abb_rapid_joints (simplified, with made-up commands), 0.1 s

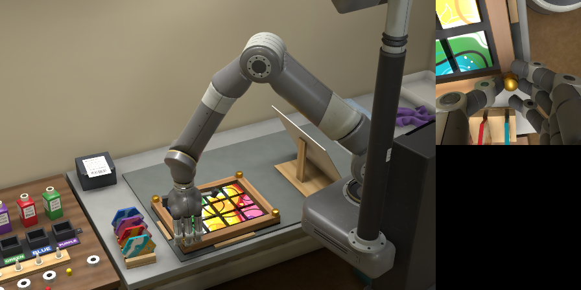R joints -38 44 -2 108 -5 33 -130, 477 305 70, 0 0 -100, -90 43 0, 18, tips 0 -18 175, 30 12 175, 0 24 179, -30 12 176. Torso joints 837. Base. Camera -825 1214 1363, 67 -53 -52, -63 -78 -1
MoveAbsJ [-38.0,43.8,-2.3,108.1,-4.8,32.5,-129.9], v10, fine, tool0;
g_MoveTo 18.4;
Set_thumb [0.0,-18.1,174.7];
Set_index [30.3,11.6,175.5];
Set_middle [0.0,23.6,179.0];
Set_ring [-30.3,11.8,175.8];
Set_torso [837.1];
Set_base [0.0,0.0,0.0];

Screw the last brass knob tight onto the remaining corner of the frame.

MoveAbsJ [-43.9,44.4,-9.4,108.3,5.6,32.9,-109.9], v300, fine, tool0;
g_MoveTo 3.4;
Set_thumb [0.0,-11.0,172.7];
Set_index [30.3,12.6,175.5];
Set_middle [0.0,9.6,174.0];
Set_ring [-30.3,12.8,175.8];
